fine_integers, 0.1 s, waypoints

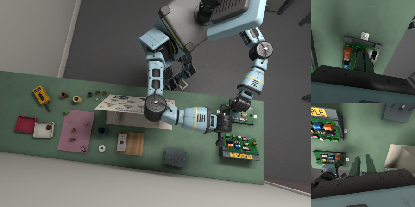R 522 -270 230, 0 -1 -100, -44 -90 1, 18. L 526 -53 42, 0 0 -100, -70 71 0, 5. Base. Camera 425 -571 1302, -18 14 -97, 62 78 0
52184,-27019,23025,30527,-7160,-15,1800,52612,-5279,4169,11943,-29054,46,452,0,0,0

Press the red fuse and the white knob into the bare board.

52103,-26946,22961,30527,-7163,-20,1800,52610,-5276,4168,11903,-29014,5,1452,-37,-47,-10
